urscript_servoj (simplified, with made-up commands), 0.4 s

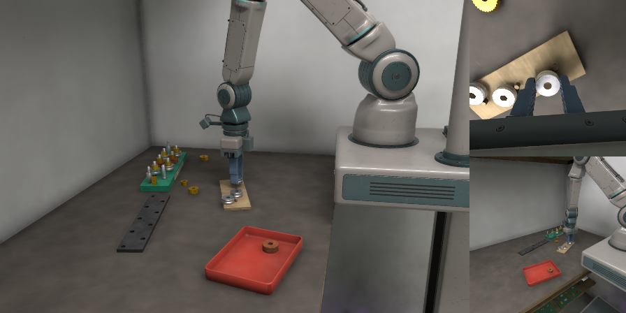R joints -14 38 -13 131 34 14 -25, 429 12 835, 0 0 -100, -9 -100 0, 31. Torso joints 562. Base. Camera 169 1090 1252, 23 -92 -31, -97 -23 -3
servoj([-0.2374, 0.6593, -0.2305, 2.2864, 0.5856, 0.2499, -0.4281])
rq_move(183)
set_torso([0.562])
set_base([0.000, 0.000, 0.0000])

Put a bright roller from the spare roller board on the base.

servoj([-0.3618, 0.5456, -0.3901, 2.1901, 0.4364, 0.4804, -0.3581])
rq_move(194)
set_base([0.000, 0.000, -0.0001])
